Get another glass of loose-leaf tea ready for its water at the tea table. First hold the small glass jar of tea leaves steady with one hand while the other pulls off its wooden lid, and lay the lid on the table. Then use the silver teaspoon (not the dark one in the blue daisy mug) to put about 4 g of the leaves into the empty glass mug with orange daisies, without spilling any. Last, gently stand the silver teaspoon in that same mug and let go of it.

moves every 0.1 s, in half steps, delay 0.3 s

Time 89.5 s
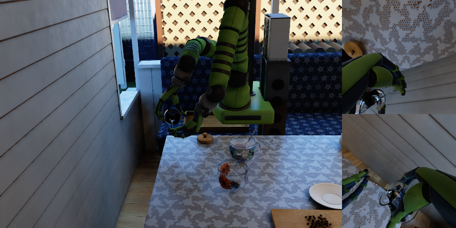C521 R497638604517598503402517494083t514490644i524588644m506589645e538577699 L494641576405529513468408476000t515464646i525453644m506450644e567522612

hold
hold
hold
hold
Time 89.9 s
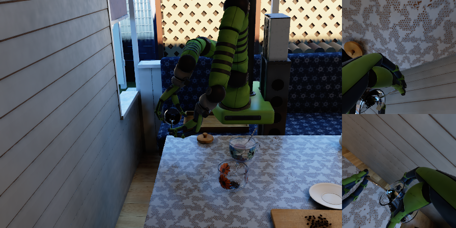C521 R497638604517598503402517494083t514490644i524588644m506589645e538577699 L494641576405529513468408476000t515464646i525453644m506450644e567522612

hold
hold
Lt504482498m499509495
hold
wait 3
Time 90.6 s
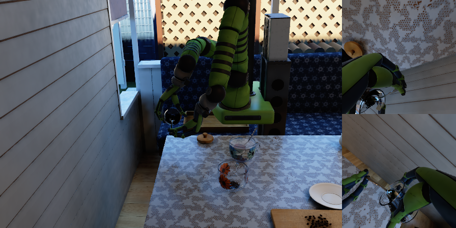C521 R497638604517598503402517494083t514490644i524588644m506589645e538577699 L494641576405529513468408476000t515464646i525453644m506450644e567522612

hold
hold
hold
hold
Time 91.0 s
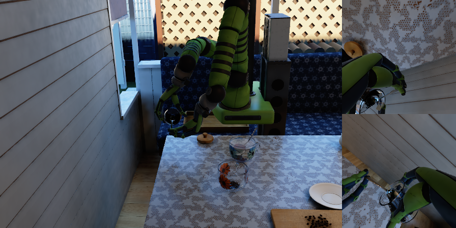C521 R497638604517598503402517494083t514490644i524588644m506589645e538577699 L494641576405529513468408476000t516464646i525453644m506450644e567522612

hold
hold
hold
hold
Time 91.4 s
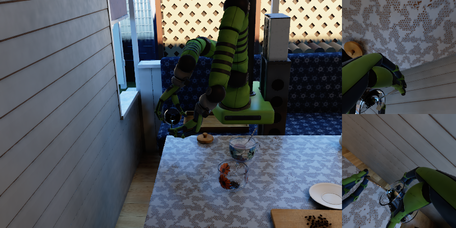C521 R497638604517598503402517494083t514490644i524588644m506589645e538577699 L494641576405529513468408476000t516464646i525453644m506450644e567522612

hold
hold
hold
hold
hold
